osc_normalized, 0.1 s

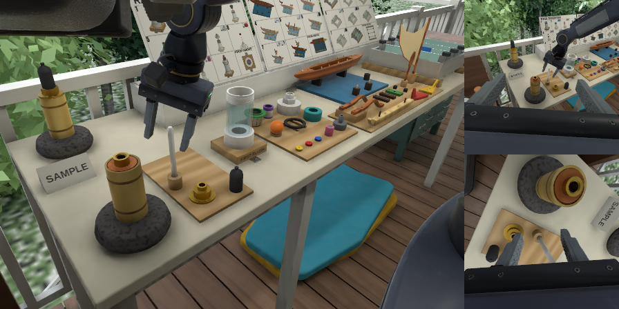R 581 -115 172, 22 13 -97, 90 36 26, 58. L 352 181 444, 69 -67 -27, -71 -70 -4, 110. Camera 198 246 456, 47 -71 -53, -83 -56 2

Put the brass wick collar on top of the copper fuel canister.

[-0.020, -0.060, -0.069, -0.078, 0.015, 0.275, -0.05, 0.000, 0.000, 0.000, 0.000, 0.000, 0.000, -1.00]
